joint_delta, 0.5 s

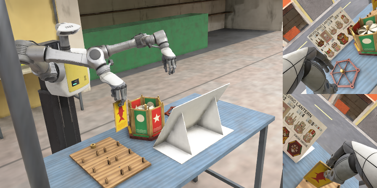R joints 119 77 -118 98 85 -52 59, 727 -412 274, 1 0 -100, 98 -22 1, 0, tips 17 40 134, 25 56 136, 7 55 136, -12 44 64. L joints 87 62 -65 99 87 -64 24, 724 179 252, 0 0 -100, -82 57 0, 40, tips 14 -23 134, 26 -78 135, 7 -79 135, -11 -43 71. Torso joints 589. Base. Camera 1340 -1319 728, -45 82 -36, 89 46 -7

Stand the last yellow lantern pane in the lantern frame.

R538508562548609508307501t500515495i498492497m499493496r500500500 L500500500500500500500501t500501500i500500500m500500500r500500500
